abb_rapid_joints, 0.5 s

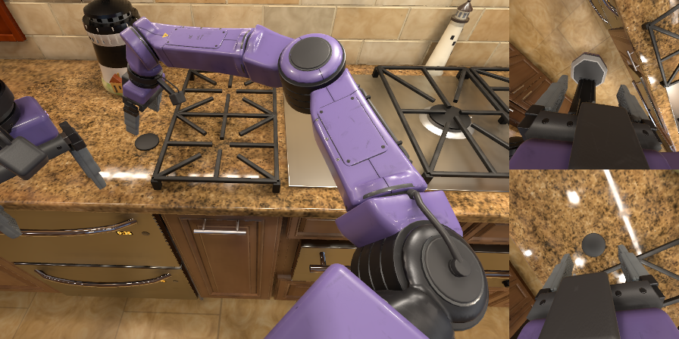R joints 108 31 63 60 94 74 153, 702 -231 89, 30 17 -94, 48 -87 -1, 86. L joints 134 16 75 90 97 109 -146, 424 -7 248, 0 0 -100, 0 -100 0, 94. Torso joints 744. Camera 107 -52 542, 47 -44 -76, -69 -73 0
T_ROB_R: MoveAbsJ [108.1,31.3,62.6,59.7,94.3,74.2,152.9], vmax, fine, tool0;
T_ROB_R: g_MoveTo 86.0;
T_ROB_L: MoveAbsJ [134.3,15.6,74.8,90.2,97.3,108.8,-146.4], vmax, fine, tool0;
T_ROB_L: g_MoveTo 94.0;
Set_torso [743.7];

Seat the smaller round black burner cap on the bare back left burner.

T_ROB_R: MoveAbsJ [100.7,27.9,64.1,55.0,95.0,66.8,153.0], vmax, fine, tool0;
T_ROB_L: MoveAbsJ [134.2,15.7,74.9,90.2,97.3,108.8,-146.4], vmax, fine, tool0;
